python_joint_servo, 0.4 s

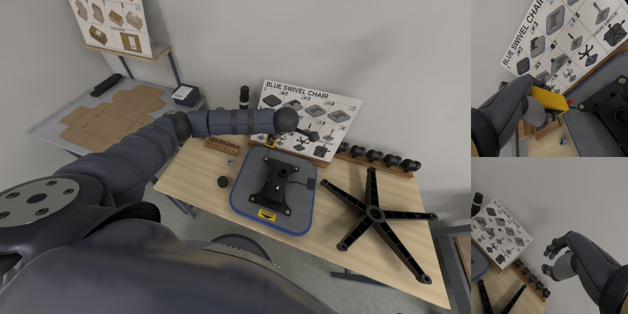R joints 65 86 -36 110 94 -62 6, 510 -385 533, 32 11 -94, 88 32 34, 17, tips 15 31 124, 23 62 125, 6 63 125, -10 40 66, -21 39 60. L joints 64 17 -76 95 27 -94 64, 569 33 227, 0 20 -98, -100 3 0, 35, tips 10 -22 124, 22 -72 125, 5 -73 125, -13 -63 121, -28 -67 109. Torso joints 729. Base. Head 21 57. Camera 117 25 727, 51 20 -84, 36 -93 0
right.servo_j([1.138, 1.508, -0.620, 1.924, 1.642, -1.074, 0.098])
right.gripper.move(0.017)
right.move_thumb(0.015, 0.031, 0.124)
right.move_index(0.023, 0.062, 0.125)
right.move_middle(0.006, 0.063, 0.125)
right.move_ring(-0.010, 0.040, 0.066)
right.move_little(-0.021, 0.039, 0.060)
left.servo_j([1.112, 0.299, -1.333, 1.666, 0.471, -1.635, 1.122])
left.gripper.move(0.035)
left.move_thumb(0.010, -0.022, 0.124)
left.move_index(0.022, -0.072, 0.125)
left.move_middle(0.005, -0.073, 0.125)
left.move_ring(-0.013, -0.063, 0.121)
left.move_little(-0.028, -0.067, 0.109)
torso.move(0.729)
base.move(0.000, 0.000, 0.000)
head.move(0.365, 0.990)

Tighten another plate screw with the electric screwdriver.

right.servo_j([1.138, 1.509, -0.620, 1.925, 1.643, -1.073, 0.098])
left.servo_j([1.152, 0.318, -1.309, 1.769, 0.535, -1.652, 1.026])
left.gripper.move(0.020)
left.move_thumb(0.020, -0.066, 0.104)
left.move_index(0.020, -0.046, 0.117)
left.move_middle(0.005, -0.056, 0.120)
left.move_ring(-0.012, -0.062, 0.121)
head.move(0.362, 0.989)
